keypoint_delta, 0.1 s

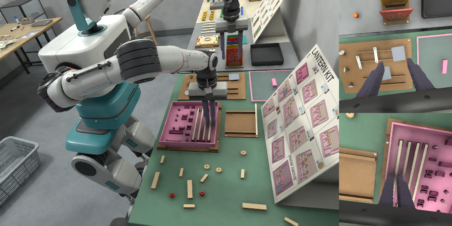R 54 625 698, 0 100 0, -98 0 21, 9. L 196 523 1012, 0 100 0, 99 0 -14, 58. Base. Camera 647, -10 62 78, 99 16 0

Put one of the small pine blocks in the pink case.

R498481497512500498490500503 B500500500
